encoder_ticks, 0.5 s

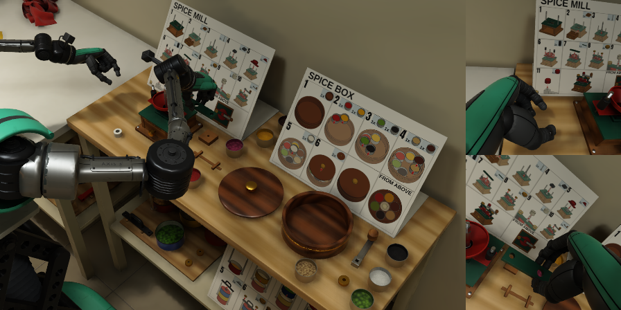R joints 73 43 -79 95 49 -65 56, 574 -143 198, 0 5 -100, 100 1 0, 20, tips 15 29 124, 23 64 125, 7 64 125, -10 42 56, -22 41 51. L joints 43 61 -64 96 58 -22 67, 550 197 127, 16 -66 -73, -98 -22 -2, 15, tips 15 -26 124, 15 -69 125, 7 -43 74, -10 -41 66, -21 -39 59. Torso joints 413. Base. Camera -250 -994 1231, 52 45 -72, 66 -75 0
2882,2543,1152,3123,2610,1310,2691,20,15,29,124,23,64,125,7,64,125,-10,42,56,-22,41,51,2542,2741,1320,3143,2704,1799,2809,15,15,-26,124,15,-69,125,7,-43,74,-10,-41,66,-21,-39,59,413,0,0,2048

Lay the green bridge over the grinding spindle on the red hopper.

2911,2328,1126,2997,2566,1255,2768,5,16,40,121,23,59,124,6,58,123,-11,42,56,-21,41,52,2542,2741,1321,3144,2703,1799,2810,15,15,-25,124,15,-68,125,7,-43,74,-10,-41,65,-21,-39,59,413,0,0,2048
